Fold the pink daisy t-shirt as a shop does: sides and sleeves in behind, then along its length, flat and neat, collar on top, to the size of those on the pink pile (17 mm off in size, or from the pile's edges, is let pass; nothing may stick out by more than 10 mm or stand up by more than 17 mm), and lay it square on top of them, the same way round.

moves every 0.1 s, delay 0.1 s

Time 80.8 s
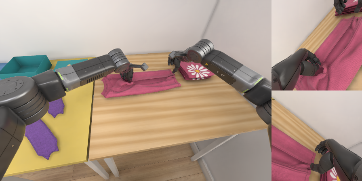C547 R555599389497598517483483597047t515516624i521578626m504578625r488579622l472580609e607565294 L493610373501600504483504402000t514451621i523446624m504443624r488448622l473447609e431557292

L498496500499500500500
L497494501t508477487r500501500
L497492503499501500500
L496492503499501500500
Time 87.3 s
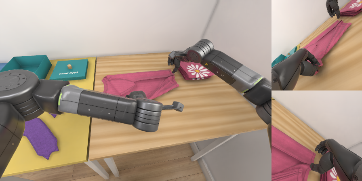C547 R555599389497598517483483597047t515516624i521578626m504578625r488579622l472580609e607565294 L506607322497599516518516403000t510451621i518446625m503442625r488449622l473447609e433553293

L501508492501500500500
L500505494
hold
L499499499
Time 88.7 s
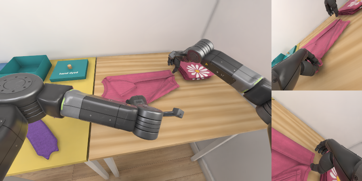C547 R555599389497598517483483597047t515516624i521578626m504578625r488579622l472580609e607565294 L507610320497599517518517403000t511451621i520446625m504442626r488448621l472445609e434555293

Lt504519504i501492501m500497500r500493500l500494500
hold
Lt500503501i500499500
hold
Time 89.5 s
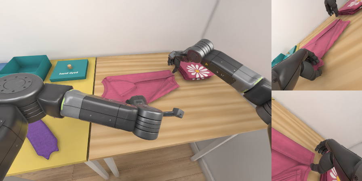C547 R555599389497598517483483597047t515516624i521578626m504578625r488579622l472580609e607565294 L507610320497599517518517403025t515473625i521433625m504433625r488433621l472431609e434555293

hold
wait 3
R500498497499500500500t500507500i500494500m500495500r500494500l500494500 L499495499t500505500i500495500m500495500r500495500l500495500
R501498495t500513500i500488500m500489500r500489500l500489500 L499490499499500500500t500509500i500492500m500491500r500491500l500492500
R502498493498500499500t500513500i500487500m500488500r500488500l500488500 L499486499
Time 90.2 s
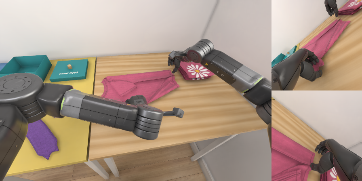C547 R555599389497599516483484597040t515520624i521574626m504575625r488575622l472576609e607565294 L507609320497599517518517403032t515476624i521429625m504430625r488429621l472427609e434555293

R502499492497500499500t500510500i500494500m500489500r500489500l501495500 L498484498498500500500m500496500r500496500
R502499491496500499500t500504500i500494500m500495500r500494500l501495500 L497484498498500500500
R503498490t500499500i500498500m501500500l500496500 L495483499497500500500
R503498489497500499500t501508497i500493498m500498499r500499500 L494484499497500500500e494489499
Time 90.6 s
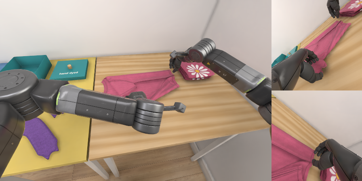C547 R556599386498599512483488598017t515531625i521563626m504563625r488563622l473566609e608564293 L506603319497599514518514403043t515483624i521424625m504424625r488423622l472422609e433553293

R503498488496500499500t500501500i500499500m500498500 L492484498497500499500
R503499488496500499500t500506499i500496499m500498500 L489484498497500499500
R503499488496500500500t501511497i499494498m500497499 L486484498497500499500
R503500487496500500500t500498500i500501500m500499500 L484485498497500500500
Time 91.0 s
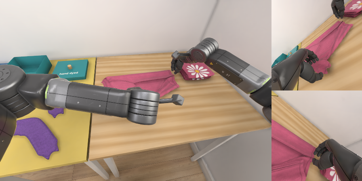C547 R557599382499600508482492598010t515535623i521559625m504562625r488562622l472564609e610563292 L503598319498599510518510402044t515483624i521424625m504424625r488423622l472422609e429549292

R503499487497500499500 L482486498496500499500
R502500487497500499500m500501501 L481488498496500499500
R502500489497500499500t500497501 L481490498497500499500
R502500490t500499501 L481492499497500500500
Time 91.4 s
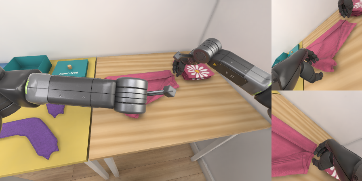C547 R559600377499600503483497598013t515533624i521561625m504561625r488562622l472564609e612563290 L496593319499600505518505402044t515483624i521424625m504424625r488423622l472422609e422547291

R502500490498500500500 L481493499497500500500
R502500491498500500500 L483494499497500500500
R501500492 L485495498e487496495
R500499495 L490497499499500500500e491496496
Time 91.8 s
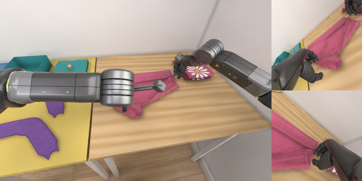C547 R560600374500600501482499598014t515532624i521561625m504561625r488562622l472564609e613563288 L490591318499600501518501402044t515483624i521424625m504424625r488423622l472422609e416546288

hold
hold
hold
hold
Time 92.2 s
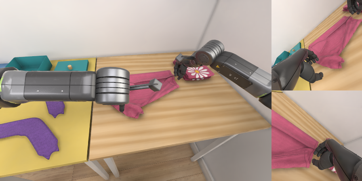C547 R560601373500600500482500598014t515532624i521561625m504561625r488562622l472564609e614563288 L488591319499600501518501402044t515483624i521424625m504424625r488423622l472422609e413546287

L503500498502500500500t500497500i500501500m500501500r500504500l501503500
L506502497504500500500t500489498i499505499m500503499
L510504496506500500500t500497500i500502500m500502500r500502500l500502500
L511505497506500501500t500493499i500503500m500502500r500501500l500501500
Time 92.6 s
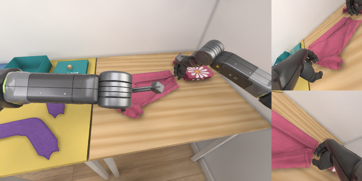C547 R560601373500600500482500598014t515532624i521561625m504561625r488562622l472564609e614563288 L490591318499600504518504402035t515477624i521427625m504426625r488427622l473424609e415546288

L512506497507500501500t501486497i500508499m500505499
L512507497507500501500t500503500i500501500m500501500
L513508496508500501500i500498500
L513508497508500501500t499510502
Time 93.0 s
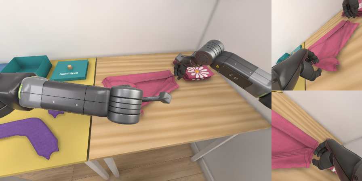C547 R560601373500600500482500598014t515532624i521561625m504561625r488562622l472564609e614563288 L495594318498599513518513402027t516472623i521431625m504428625r488427621l473425609e420547290

L513509497509500501500
L513510497508500501500
L513511497508500502500e521503505
L512511498508500502500
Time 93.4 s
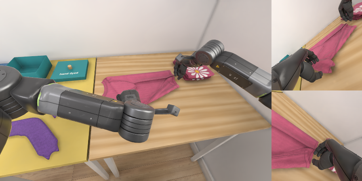C547 R560601373500600500482500598014t515532624i521561625m504561625r488562622l472564609e614563288 L500598317496597523517524404036t515479624i521428625m504427625r488427621l473425609e427549292

L512511498508500501500
L511512499507500501500
L510514499507500501500
L510515500507500501500e516517501
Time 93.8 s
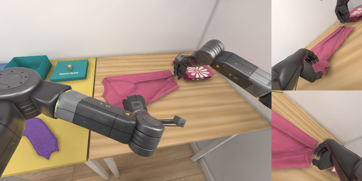C547 R560600373500600500482500598014t515532624i521561625m504561625r488562622l472564609e614563288 L504603318494594533517534407036t515479624i521428625m504427625r488427621l473425609e434551293

L509516500506500500500e513525500
L507514500505500501500e509528499
L505511499e506524498
L503507500502500500500e504519497
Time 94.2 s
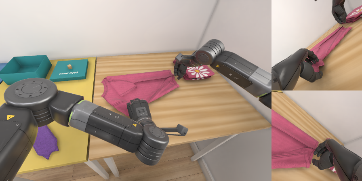C547 R560600373500600500482500598014t515532624i521561625m504561625r488562622l472564609e614562288 L508609318493591540516541410036t515479624i521428625m504427625r488427621l473425609e439559293

L501504501e501513498
L500502502501500500500e499511498
L499500504e498509498
L499500504e497510498
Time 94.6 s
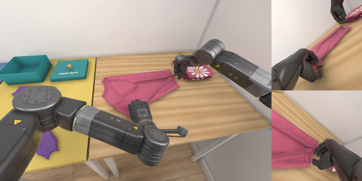C547 R560600373500600500482500598014t515532624i521561625m504561625r488562622l472564609e614563288 L509611319493591541516542411036t515479624i521428625m504427625r488427621l473425609e440565292

L498500505e496510498
L498500504e497509498
hold
L499499500
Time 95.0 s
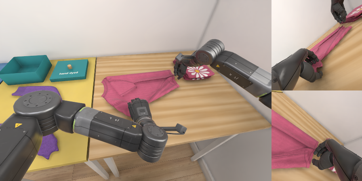C547 R560600373500600500482500598014t515532624i521561625m504561625r488562622l472564609e614562288 L508611321492591541516542411036t515479624i521428625m504427625r488427621l473425609e438569292

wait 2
Lt500498500i500499500r500502500l500503500e500504499
Lt501492499i500503500m500502500r500505500l500505500
Lt501481496i500508499m500505499l500505500e500507498
Lt503471491i499515497m500508498
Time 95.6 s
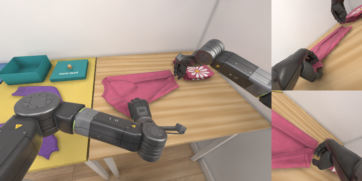C547 R560600373500600500482500598014t515532624i521561625m504561625r488562622l472564609e614562288 L508611321493591541516542411033t515476624i521428625m504428625r488429622l473427609e438570291

Lt499503501i500501500m500503500
Lt499503501i500500501m500501500r500504500l500504500
Lt498514505i500496502m500500501r500502500l500503500
L499499500t500504502i500498501m500499501r500504500l500504500
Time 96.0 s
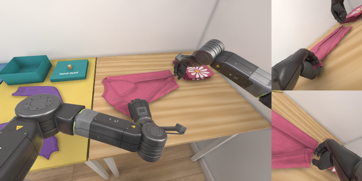C547 R560600373500600500482500598014t515532624i521561625m504561625r488562622l472564609e614562288 L508611321492591541516542411016t515465622i521435624m504433624r488433622l472431609e438571291

Lt501494499i500503499m500502500r500503500l500503500
Lt501500500i500501500m500500501r500501500l500501500
Lt500504500m500502500r500498500l500498500
Lt499504501i500502501m500504500r500501500l500501500
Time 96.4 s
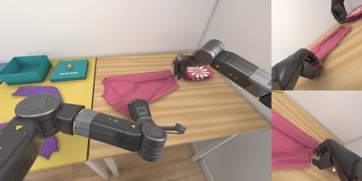C547 R560600373500600500482500598014t515532624i521561625m504561625r488562622l472564609e614562288 L508611321493591541516542411014t516464623i521436625m504434625r488437621l472435609e438571291

L499498499t500492498i500504499m500503499r500503500l500503500
Lt502478493i500510497m500505498
Lt503472489i500513495m500506497r500503500l500503500
Lt502483493i500508497m500505498
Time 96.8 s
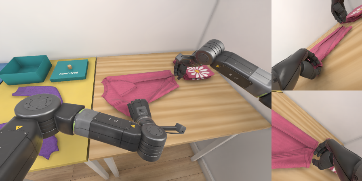C547 R560600373500600500482500598014t515532624i521561625m504561625r488562622l472564609e614562288 L508611321492591541516542411005t516460622i521440624m504438624r488438622l472437609e438571291

Lt502482492i499512496m500505499r500502500l500502500
Lr500502500l500502500
Lt503482491i499515495m500504499r500503500l500502500
Lt503481490i499517494m501505499r500503500l500503500
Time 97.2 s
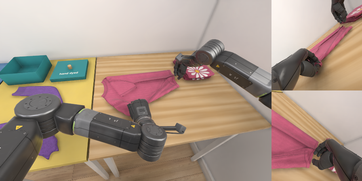C547 R560600373500600500482500598014t515532624i521561625m504561625r488562622l472564609e614562288 L508611321492591541516542411000t515451620i521440624m504443623r488441622l472439609e438571291

L499499500m501505498r500503500
Lt503480489i499518493m501505498l500502500
Lm500505498r500502500l500502500
hold
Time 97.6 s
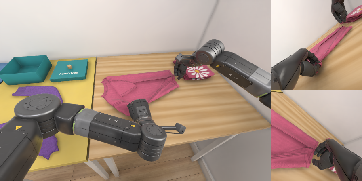C547 R560600373500600500482500598014t515532624i521561625m504561625r488562622l472564609e614562288 L508611322493591541516542411000t515451620i521440625m504444623r488444622l472442609e437571291

Li499519493
Lt503480489m500505498
hold
Lt503480489m501506498r500501500
Ll500501500
L499498499
L499495500t503479488i497519492r500501500
L498491501498500499500m500506497
L498487501496500499500
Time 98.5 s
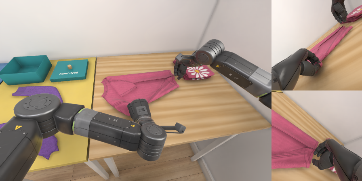C547 R560600373500600500482500598014t515532624i521561625m504561625r488562622l472564609e614562288 L508610322493591541516542411000t516450620i523441625m505445624r488447622l472445609e437571291

L498486502495500499500
L498485503495500499500
L497485504494500499500
L497485505493500499500
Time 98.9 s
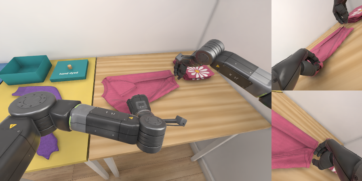C547 R560600373500600500482500598014t515532624i521561625m504561625r488562622l472564609e614562288 L507606323494593536517536408000t515450620i522441625m504445624r488447622l472445609e436569291

L497486506492500499500
L497487507492500499500
L497487507492500498500e496490501
L497488507491500498500e496487502
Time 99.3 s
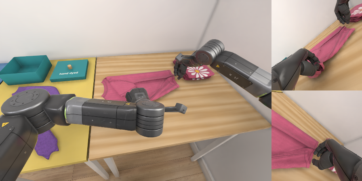C547 R560600373500600500482500598014t515532624i521561625m504561625r488562622l472564609e614562288 L507601325495596526517526405000t515449620i522441625m504445624r488447622l472445609e434566292

L496488508491500498500e496485502
L497490508491500498500e497486502
L497490508491500498500e497486501
L498492507492500498500e499490501
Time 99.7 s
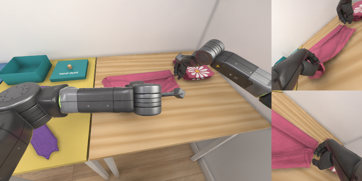C547 R560600373500600500482500598014t515532624i521561625m504561625r488562622l472564609e614562288 L506597328497599514518514403000t515449620i522441625m504445624r488447622l472445609e432561292

L497493507493500498500
L497495506494500499500
L497496505494500499500
L499498502
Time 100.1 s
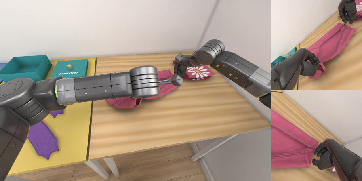C547 R560600373500600500482500598014t515532624i521561625m504561625r488562622l472564609e614562288 L505595330500600504518504402000t515449620i522441625m504445624r488447622l472445609e431558292

hold
hold
L499498499
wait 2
L499497502
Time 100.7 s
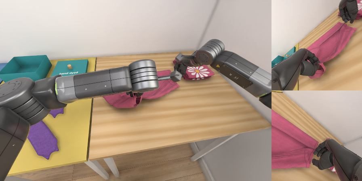C547 R560600373500600500482500598014t515532624i521561625m504561625r488562622l472564609e614562288 L505594331500600501518500402000t515449620i522441625m504445624r488447622l472445609e432558292

L498495506499500500500
L498493510
L497492511
L497492512
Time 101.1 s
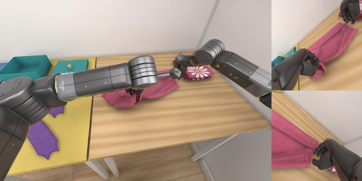C547 R560600373500600500482500598014t515532624i521561625m504561625r488562622l472564609e614562288 L505593333500600499518499402000t515449620i522441625m504445624r488447622l472445609e432557292

L496492513499500500500
L497492514
L497493515
L497494516500500499500
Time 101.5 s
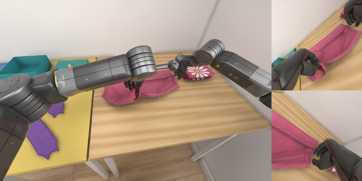C547 R560600373500600500482500598014t515532624i521561625m504561625r488562622l472564609e614562288 L503591339500600498518498402000t515449620i522441625m504445624r488447622l472445609e432556293

L496496517499500499500
L496497517
L496498518499500500500
L496499518
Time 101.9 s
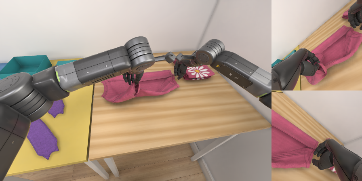C547 R560600373500600500482500598014t515532624i521561625m504561625r488562622l472564609e614562288 L503589345501600497518497402000t515449619i522441625m504445624r488447622l472445609e434555293

L496502519499500500500e507496501
L496505519
L496507519499500500500
L496510519499500499500e508499501
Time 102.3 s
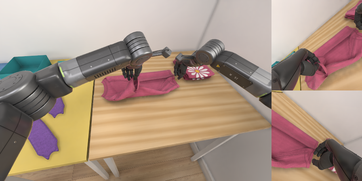C547 R560600373500600500482500598014t515532624i521561625m504561625r488562622l472564609e614562288 L501590353501600495518495402000t515449619i522441625m504445624r488447622l472445609e436554293

L495511519499500499500e507494501
L496511518e508491501
L496511516500500500500e509492501
L497511514e510497501
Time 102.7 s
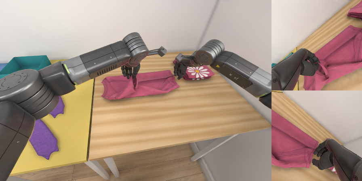C547 R560600373500600500482500598014t515532624i521561625m504561625r488562622l472564609e614562288 L500595361501600494518493402000t515449619i522441625m504445624r488447622l472445609e438552293

L496511513
L497511512500500500500
L497512511
L497511510
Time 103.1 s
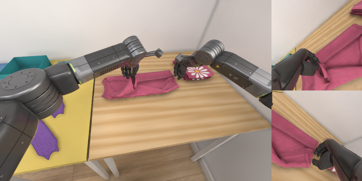C547 R560601373500600500482500598014t515532624i521561625m504561625r488562622l472564609e614563288 L499600367501600493518493402000t515449619i522441625m504445624r488447622l472445609e441552294

L497512508
L498511507
L498511506
L498509505
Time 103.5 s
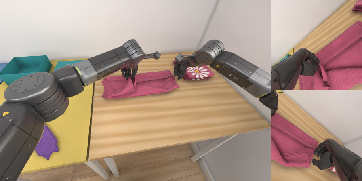C547 R560601373500600500482500598014t515532624i521561625m504561625r488562622l472564609e614562288 L498605370501600493518493402000t515449619i522441625m504445624r488447622l472445609e444555294

L498508504
L499504503
hold
L499499499
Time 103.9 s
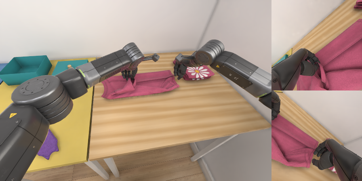C547 R560601373500600500482500598014t515532624i521561625m504561625r488562622l472564609e614562288 L498608373501600493518493402000t515449619i522441625m504445624r488447622l472445609e446557293

hold
hold
hold
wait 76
R499499496501498500500t500495500i500505500m500505500r500505500l500505500
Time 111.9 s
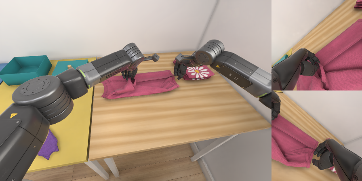C547 R560601373500600500482500598014t515532624i521561625m504561625r488562622l472564609e614563288 L498609373501600493518493402000t515449619i522441625m504445624r488447622l472445609e446557293

R499499493503495500500i500506500
R500500490505493501500
R501502489505493501500t500498500m500502500
R501504489505493501500
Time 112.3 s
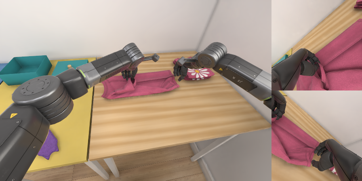C547 R560601371499600505476495597024t515527624i521567625m504566625r488567622l472569609e616563285 L498609373501600493518493402000t515449619i522441625m504445624r488447622l472445609e446557293

R500506490505493501500
R500508490505494501500
R499509491504495501500
R500510493503496501500
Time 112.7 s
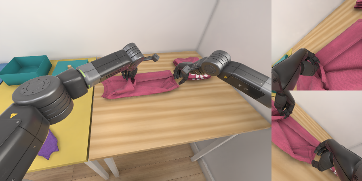C547 R560604368497599511468489594025t515527624i521567625m504567625r488567622l472569609e620563280 L498609373501600493518493402000t515449619i522441625m504445624r488447622l472445609e446557294

R499510495
R500511496
R500512497
R500513498
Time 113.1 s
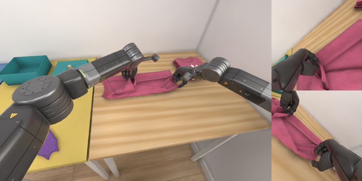C547 R560608366496599513465487593025t515527624i521567625m504567625r488567622l472569609e622564277 L498609373501600493518493402000t515449619i522441625m504445624r488447622l472445609e446557294

R500511498
R499506498
hold
hold
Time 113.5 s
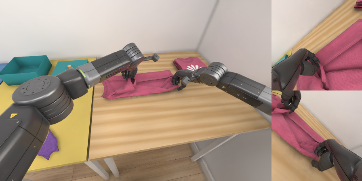C547 R560613366496599513465487593025t515527624i521567625m504567625r488567622l472569609e622565277 L498609373501600493518493402000t515449619i522441625m504445624r488447622l472445609e446557294

hold
R499499499
R499500500
hold
R500501500
hold
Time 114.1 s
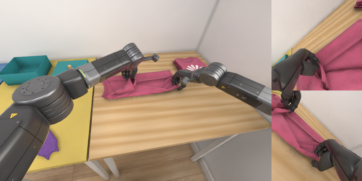C547 R560613366496599513465487593025t515527624i521567625m504567625r488567622l472569609e622566277 L498609373501600493518493402000t515449619i522441625m504445624r488447622l472445609e446557294

R500501499
R499499499
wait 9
Rt500501500i500501500r500497500l500497500
Rt501507499i500498500m500498500r500495500l500495500
